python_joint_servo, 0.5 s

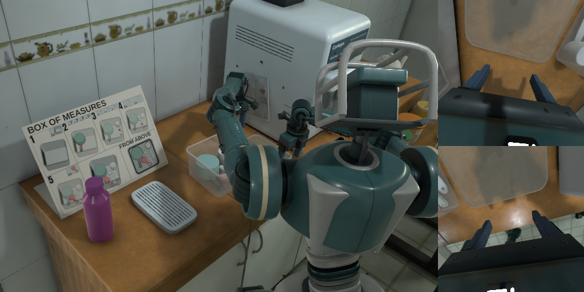R joints 73 12 -75 92 -109 99 38, 447 13 65, 5 3 -100, 60 -80 0, 86. L joints 93 12 -114 33 -66 81 -122, 640 190 62, -3 -4 -100, -65 76 -1, 86. Torso joints 330. Base. Camera -682 409 956, 80 -10 -59, -8 -99 6
right.servo_j([1.276, 0.212, -1.312, 1.598, -1.898, 1.722, 0.667])
right.gripper.move(0.086)
left.servo_j([1.626, 0.204, -1.989, 0.569, -1.152, 1.416, -2.121])
left.gripper.move(0.086)
torso.move(0.330)
base.move(0.000, 0.000, 0.000)

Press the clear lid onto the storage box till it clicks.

right.servo_j([1.279, 0.143, -1.329, 1.491, -1.895, 1.713, 0.618])
left.servo_j([1.621, 0.200, -1.990, 0.559, -1.155, 1.414, -2.128])
